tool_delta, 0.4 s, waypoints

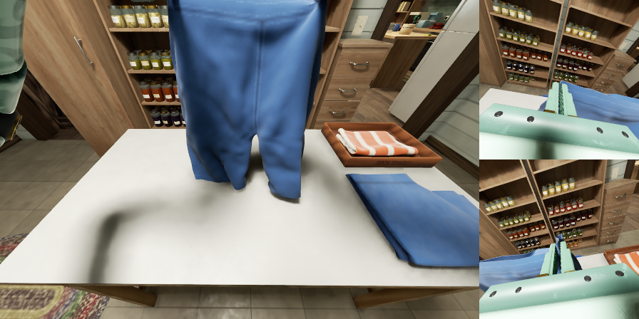R 140 -31 385, -2 30 95, 100 2 2, 8. L -123 -26 385, 5 31 95, 100 -2 -5, 5. Base. Head 0 43. Camera 435, 0 68 73, 100 0 0

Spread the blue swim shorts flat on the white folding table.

R548508482496513500496 L550492481504514500499 B500500500
